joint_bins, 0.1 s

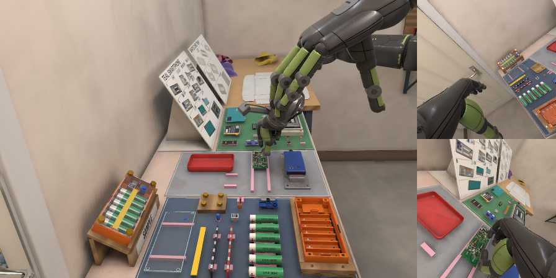R joints 93 36 -108 103 -117 103 -31, 493 -237 887, 11 0 -99, 20 -98 2, 15, tips 17 26 106, 17 69 107, 6 44 74, -10 40 66, -21 39 59. L joints 127 63 -82 111 93 -97 48, 419 275 1215, 0 0 -100, -100 0 0, 96, tips 15 12 123, 21 -106 124, 4 -106 125, -13 -107 122, -28 -104 102. Torso joints 396. Base. Camera 507 700 1368, 14 -90 -42, -99 -12 -7

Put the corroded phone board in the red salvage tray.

125 125 128 120 131 129 134 41 128 128 128 128 128 128 128 128 128 128 128 128 128 128 128 128 128 128 128 128 128 128 255 128 128 128 128 128 128 128 128 128 128 128 128 128 128 128 128 128 128 128
